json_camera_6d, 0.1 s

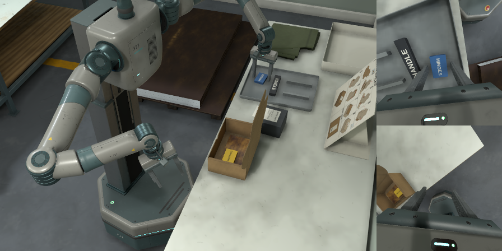R -67 196 1658, 28 62 73, -88 47 -6, 84. L 383 -254 2308, 3 71 71, -88 -31 35, 72. Base. Camera 2290, -4 -71 -71
{"right": {"position": [-0.067, 0.196, 1.658], "rotation": [0.381, 0.627, -0.680, -0.881, 0.470, -0.060], "gripper": 0.084}, "left": {"position": [0.383, -0.254, 2.308], "rotation": [-0.471, 0.635, -0.612, -0.882, -0.314, 0.352], "gripper": 0.072}, "base": [0.000, 0.000, 0.000]}

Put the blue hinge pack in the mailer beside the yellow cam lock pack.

{"right": {"position": [-0.068, 0.195, 1.658], "rotation": [0.381, 0.627, -0.679, -0.880, 0.471, -0.058], "gripper": 0.084}, "left": {"position": [0.383, -0.252, 2.311], "rotation": [-0.471, 0.635, -0.612, -0.881, -0.311, 0.356], "gripper": 0.072}, "base": [0.000, 0.000, 0.000]}
